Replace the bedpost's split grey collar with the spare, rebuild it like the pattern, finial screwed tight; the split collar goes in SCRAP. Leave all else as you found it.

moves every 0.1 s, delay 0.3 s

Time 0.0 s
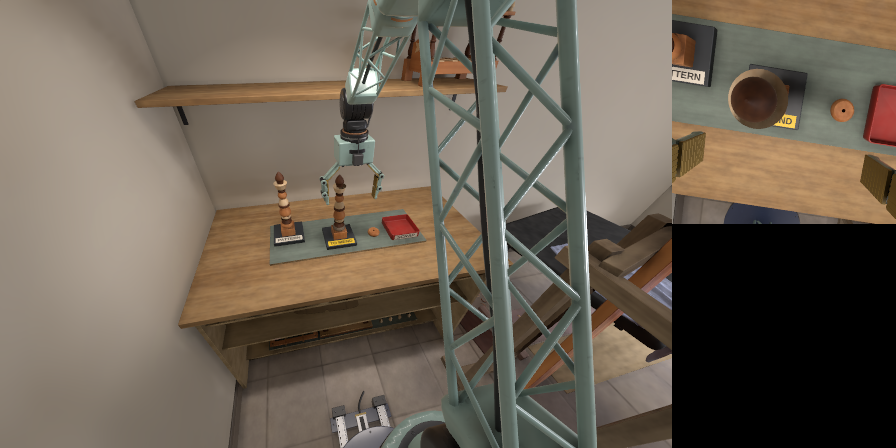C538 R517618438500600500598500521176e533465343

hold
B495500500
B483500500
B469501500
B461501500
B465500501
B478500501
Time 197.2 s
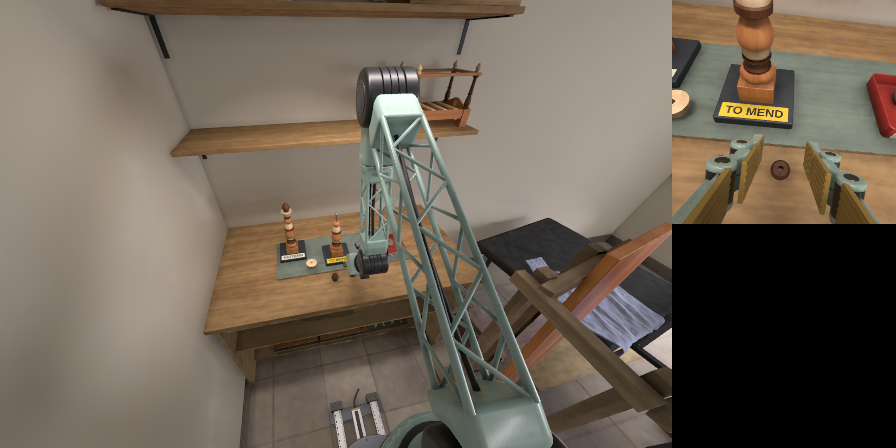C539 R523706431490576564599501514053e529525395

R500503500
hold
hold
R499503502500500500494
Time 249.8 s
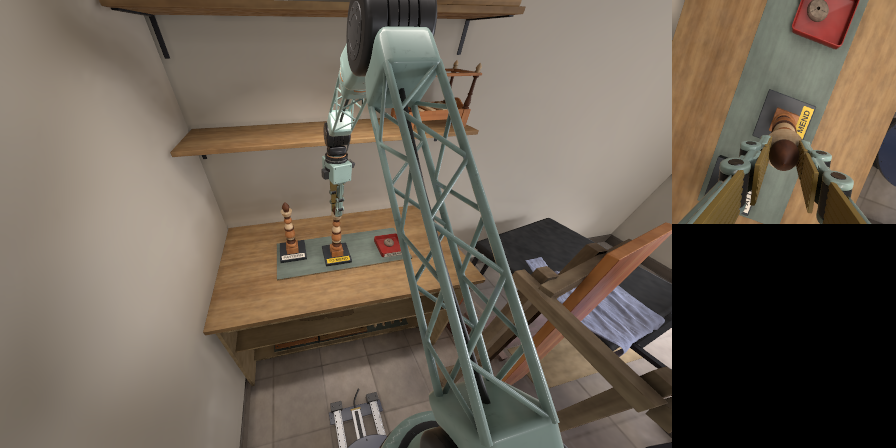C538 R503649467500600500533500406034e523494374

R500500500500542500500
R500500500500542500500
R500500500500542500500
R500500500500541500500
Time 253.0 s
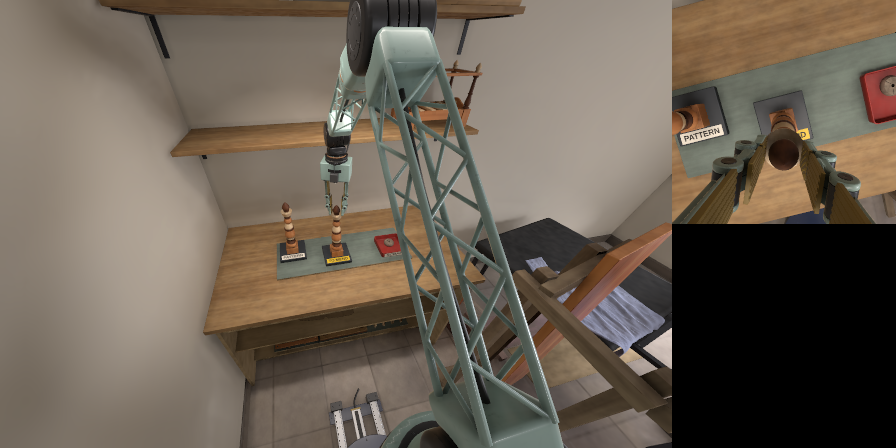C538 R503649467500600500599500488044e523494374

R500500500500458500500
R500500500500458500500
R500500500500458500500
R500500500500458500500
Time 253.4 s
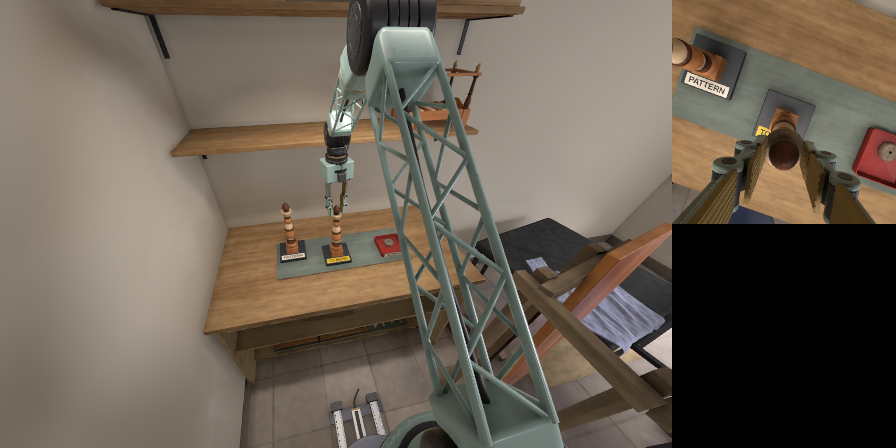C538 R503649467500600500588500547044e523494374

R500500500500458500500
R500500500500458500500
R500500500500458500500
R500500500500458500500
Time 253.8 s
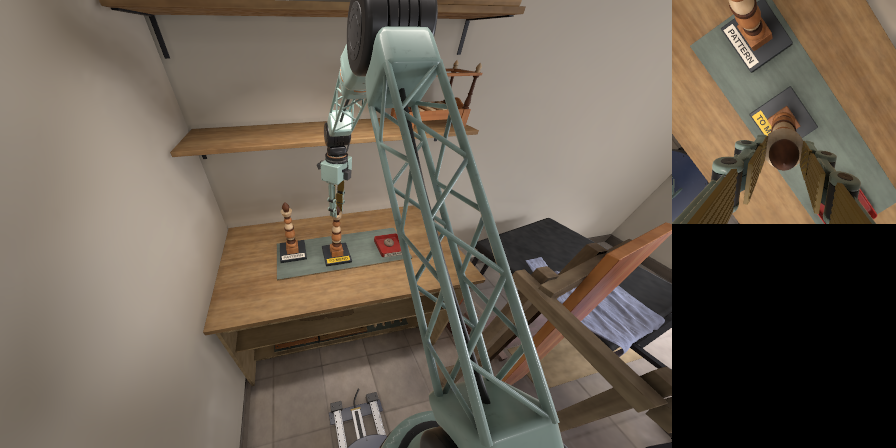C538 R503649467500600500545500589044e523494374

R500500500500458500500
R500500500500458500500
R500500500500458500500
R500500500500458500500
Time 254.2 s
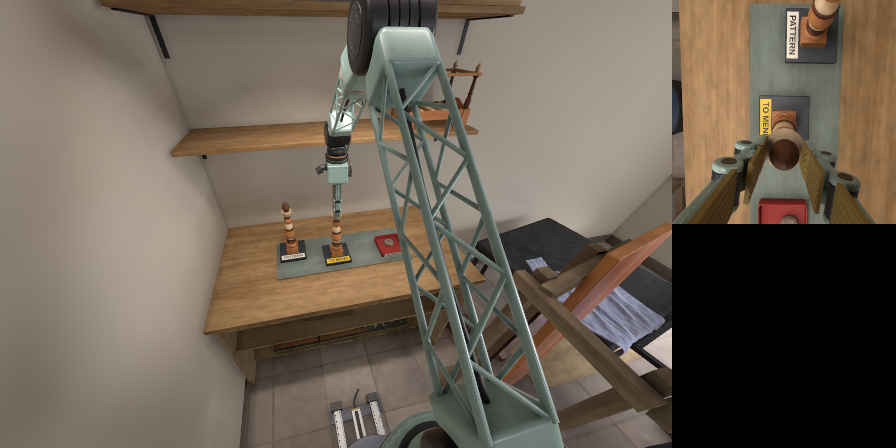C538 R503649467500600500485500599044e523494374

R500500500500458500500
R500500500500459500500
R500500500500459500500
R500500500500461500500
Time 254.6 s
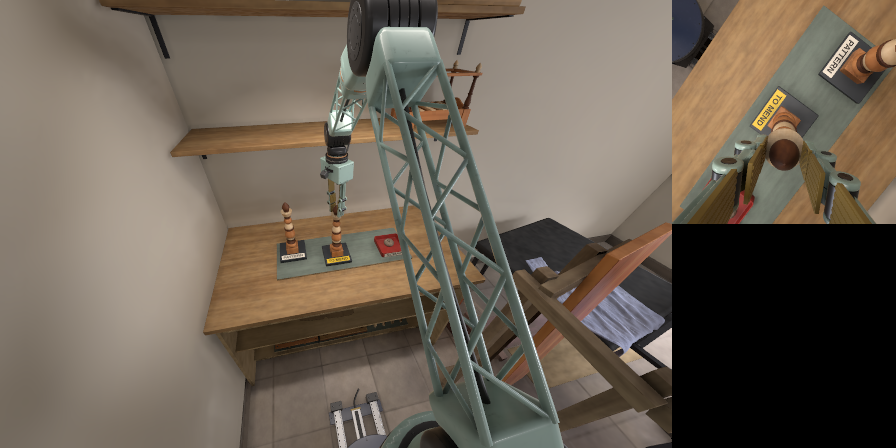C538 R503649467500600500431500572044e523494374

R500500500500464500480
R500500500500477500500
R500500500500495500500
R500500500500515500500
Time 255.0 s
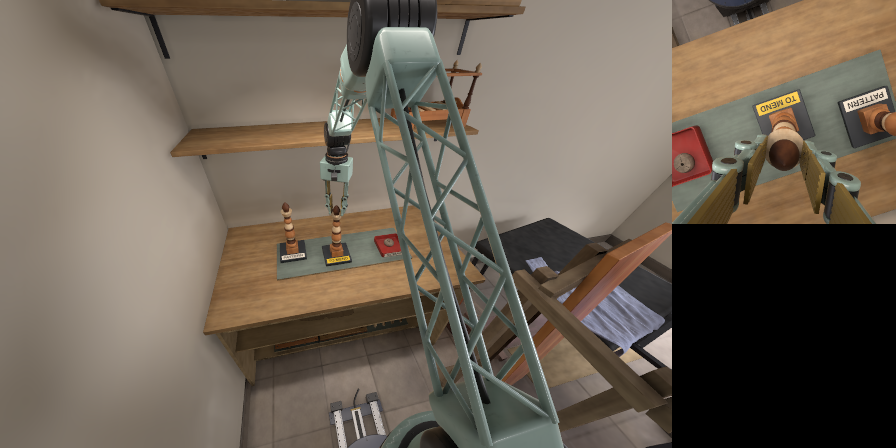C538 R503649467500600500402500521044e523495374

R500500500500532500500
R500500500500541500500
R500500500500542500500
R500500500500542500500
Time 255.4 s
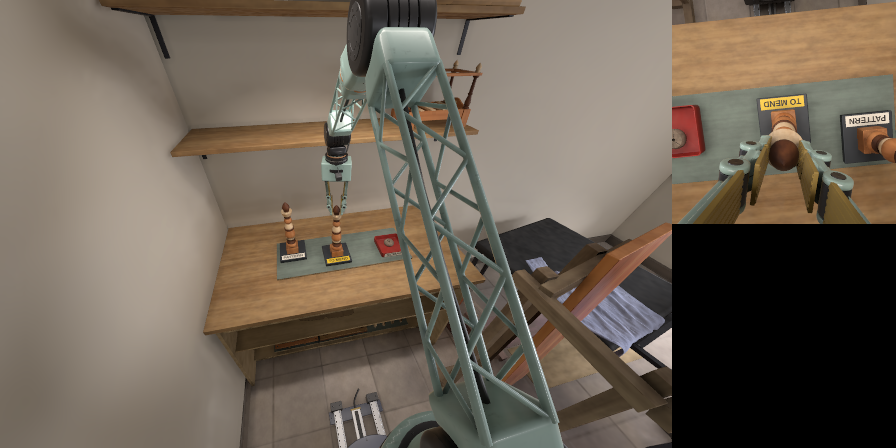C538 R503649467500600500400500509033e523495374

R500500500500542500500
R500500500500542500500
R501500500500542500500
R501500500500542500500
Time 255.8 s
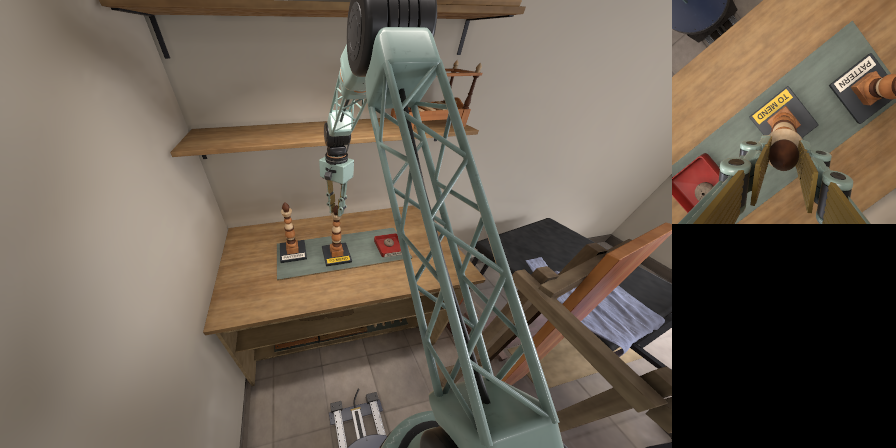C538 R503649467500600500423500564033e523495374

R500500500500543500500
R500500500500543500500
R500500500500542500500
R501500500500542500500
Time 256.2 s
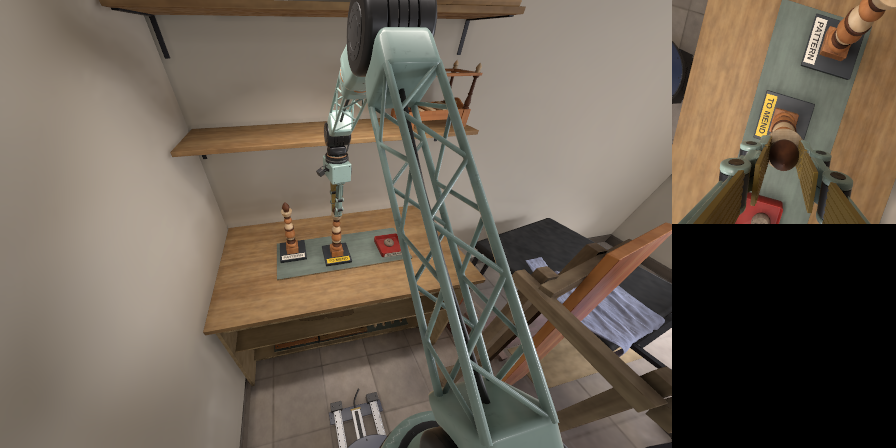C538 R503649467500600500473500596033e523495374

R501500500500542500500
R501500500500542500500
R500500500500542500500
R500500499500542500500
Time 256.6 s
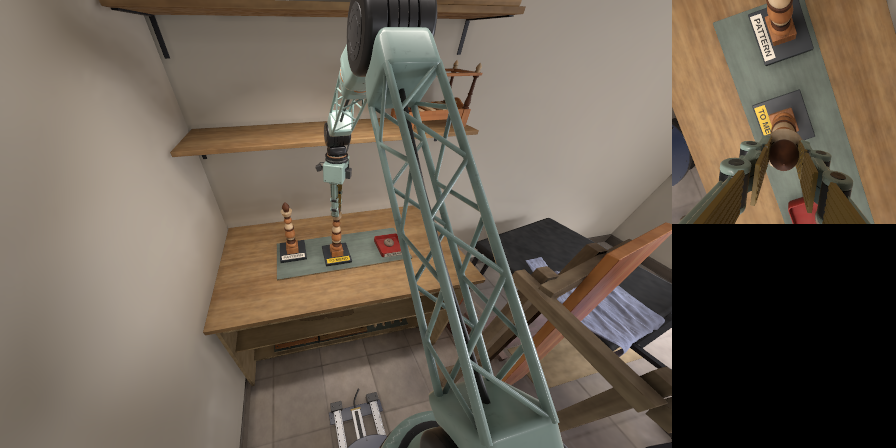C538 R503649467500600500534500594033e523495374

R500500499500543500500
R501500499500543500500
R501499500500542500500
R500499499499542500500
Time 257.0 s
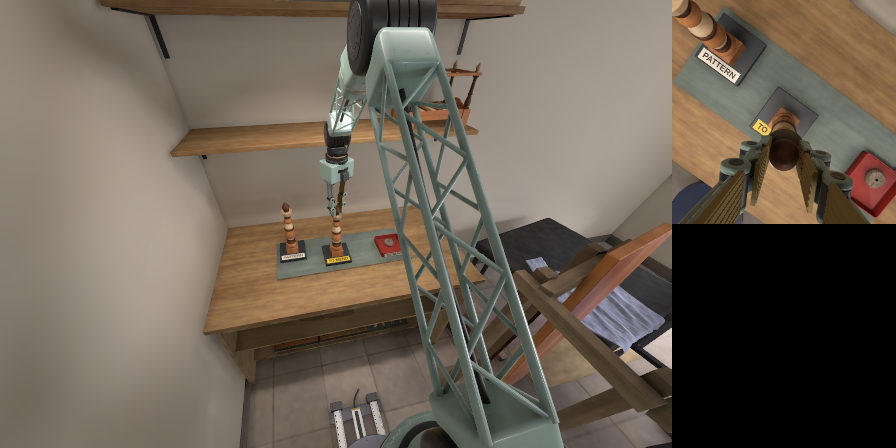C539 R503649467500600500586500551033e523494374

R500499499499542500500
R500499499500543500500
R500499499500543500500
R500499499500543500500
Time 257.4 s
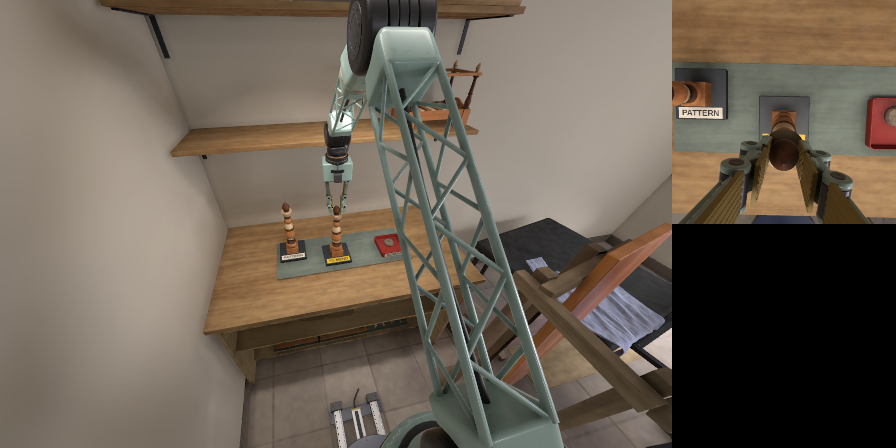C538 R503649467500600500600500500033e523495374

R500499500500542500500
R500499499500542500500
R500499500500543500500
R500499500500543500500
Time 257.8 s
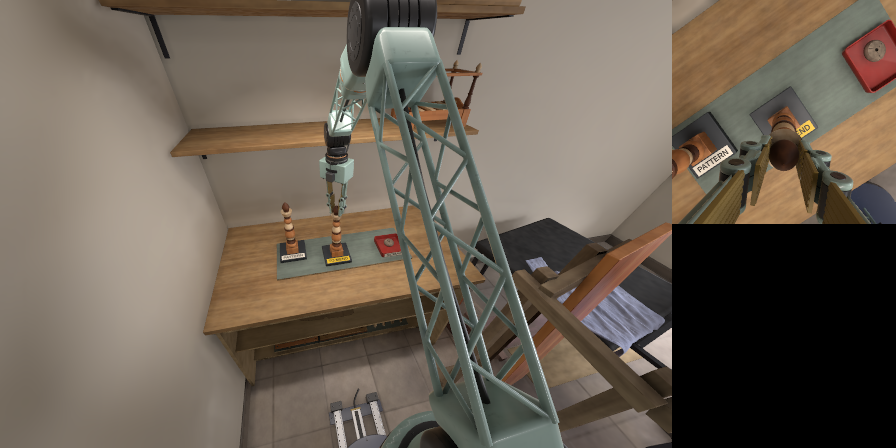C539 R503649467500600500582500442033e523495374

R500499500500543500500
R500499500500543500500
R500499500500543500500
R500499500500544500500
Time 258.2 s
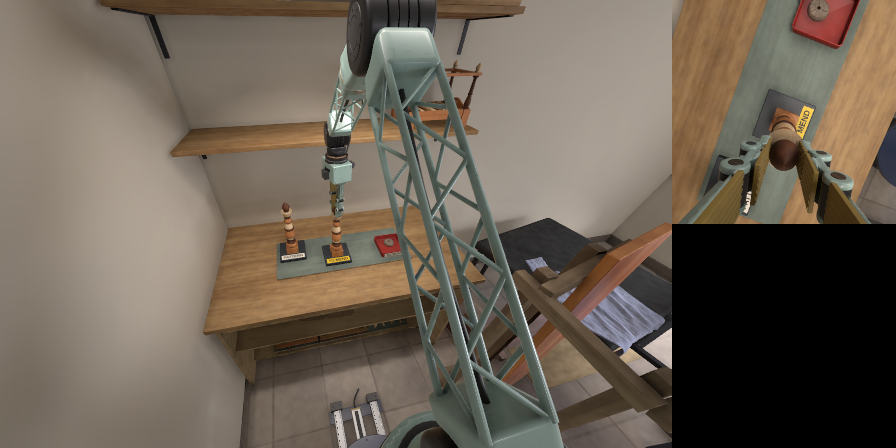C538 R503649467500600500534500406034e523495374

R500499500500544500500
R500500500500543500500
R500500500500543500500
R500500500500543500500
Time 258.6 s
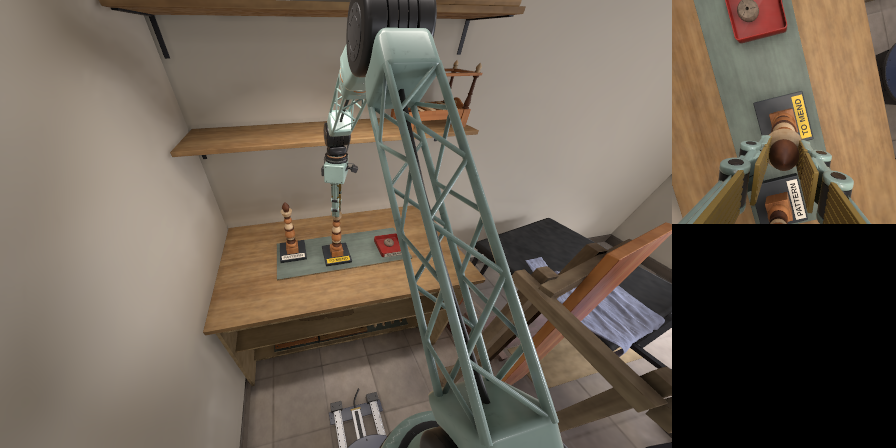C538 R503649467500600500474500404033e523495374

R500499500500539500500
R500499500500532500500
R500499500500519500500
hold
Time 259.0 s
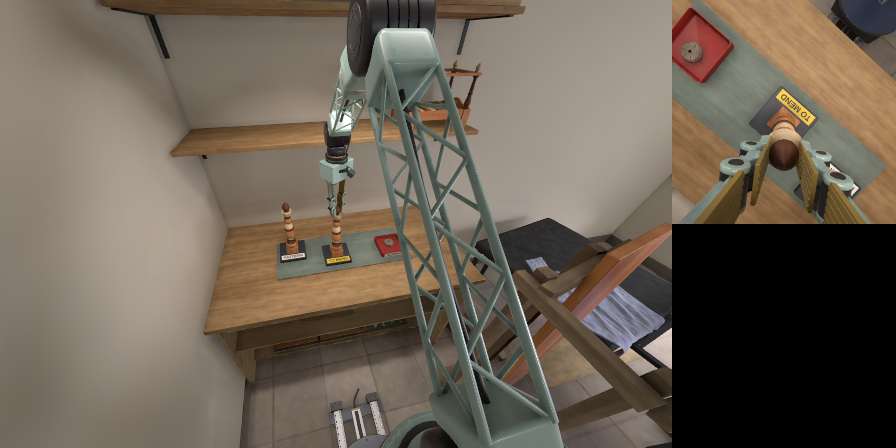C538 R503649467500600500423500436033e523495374

hold
hold
hold
hold
